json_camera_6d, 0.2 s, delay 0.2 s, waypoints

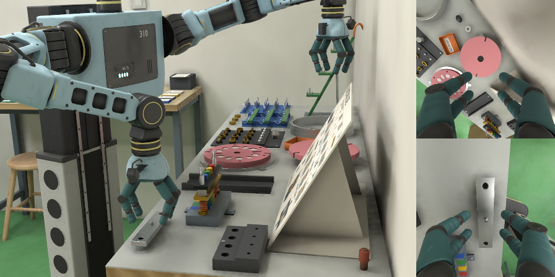R -119 158 1126, 4 97 25, -97 -2 24, 50, tips 19 -33 131, 19 34 131, -19 33 131, -19 -33 131. L 339 -195 1486, 4 97 25, 60 18 -78, 44, tips 18 30 131, 19 -30 131, -19 -30 131, -19 30 131. Base. Camera 1302, -4 -97 -25
{"right": {"position": [-0.119, 0.158, 1.126], "rotation": [-0.234, 0.254, -0.938, -0.972, -0.024, 0.236], "gripper": 0.050, "thumb": [0.019, -0.033, 0.131], "index": [0.019, 0.034, 0.131], "middle": [-0.019, 0.033, 0.131], "ring": [-0.019, -0.033, 0.131]}, "left": {"position": [0.339, -0.195, 1.486], "rotation": [0.796, -0.182, 0.578, 0.604, 0.182, -0.776], "gripper": 0.044, "thumb": [0.018, 0.030, 0.131], "index": [0.019, -0.030, 0.131], "middle": [-0.019, -0.030, 0.131], "ring": [-0.019, 0.030, 0.131]}, "base": [0.000, 0.000, 0.000]}

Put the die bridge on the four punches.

{"right": {"position": [-0.119, 0.182, 1.133], "rotation": [-0.222, 0.257, -0.941, -0.974, -0.020, 0.224], "gripper": 0.024, "thumb": [0.019, -0.020, 0.130], "index": [0.019, 0.020, 0.130], "middle": [-0.019, 0.021, 0.130], "ring": [-0.019, -0.021, 0.130]}, "left": {"position": [0.339, -0.195, 1.486], "rotation": [0.806, -0.178, 0.565, 0.591, 0.184, -0.785], "gripper": 0.044, "thumb": [0.018, 0.029, 0.131], "index": [0.019, -0.030, 0.130], "middle": [-0.019, -0.030, 0.130], "ring": [-0.019, 0.030, 0.131]}, "base": [0.000, 0.000, 0.000]}
